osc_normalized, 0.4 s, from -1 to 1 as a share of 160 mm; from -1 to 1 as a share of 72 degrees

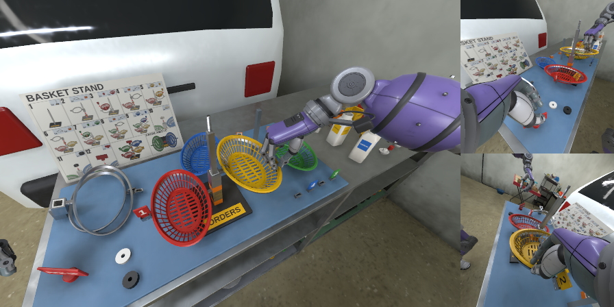R 455 -191 948, -7 8 -99, 21 98 7, 0, tips 13 37 125, 23 50 124, 5 54 124, -11 43 55. L 309 333 948, -17 -47 -87, -94 34 0, 15, tips 15 -32 125, 24 -61 125, 7 -62 125, -10 -40 66. Base. Head -11 44. Camera 179 -16 1275, 71 -14 -69, -19 -98 0

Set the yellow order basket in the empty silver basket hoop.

[0.000, 0.000, 0.000, 0.000, 0.000, 0.000, 0.91, -0.021, -0.177, 0.065, 0.010, 0.049, 0.015, 0.015, 0.080, 0.031, 0.000, 0.000, 0.000, 0.000, 0.000, 0.000, 0.000, 0.000, 0.000, 0.70, 0.000, 0.000, 0.000, 0.000, 0.000, 0.000, 0.000, 0.000, 0.000, 0.000, 0.000, 0.000, 0.000, 0.000, 0.000, 0.000, 0.000]
